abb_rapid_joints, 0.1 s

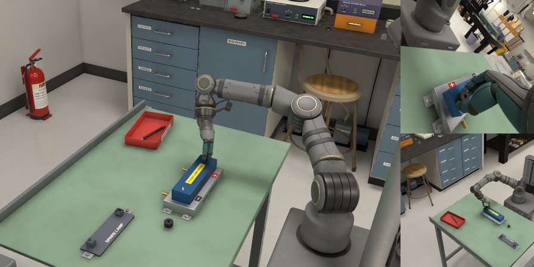R joints -117 -64 -99 72 -26 100 -103, 456 -94 82, 0 0 -100, -40 92 0, 19, tips 13 22 104, 18 55 105, 3 53 106. Torso joints 467. Base. Camera 43 1015 842, 32 -80 -50, -92 -40 5
MoveAbsJ [-117.1,-63.6,-98.8,71.7,-26.1,100.2,-103.0], vmax, fine, tool0;
g_MoveTo 19.1;
Set_thumb [13.2,22.4,104.2];
Set_index [17.9,55.2,105.5];
Set_middle [3.2,53.0,105.5];
Set_torso [467.2];
Set_base [0.0,0.0,0.0];

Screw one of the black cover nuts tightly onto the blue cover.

MoveAbsJ [-114.6,-62.7,-98.4,74.3,-24.8,96.4,-99.0], vmax, fine, tool0;
g_MoveTo 3.2;
Set_thumb [13.2,34.3,101.5];
Set_index [16.9,46.2,103.5];
Set_middle [3.3,49.4,104.2];
Set_base [0.0,-0.2,0.0];
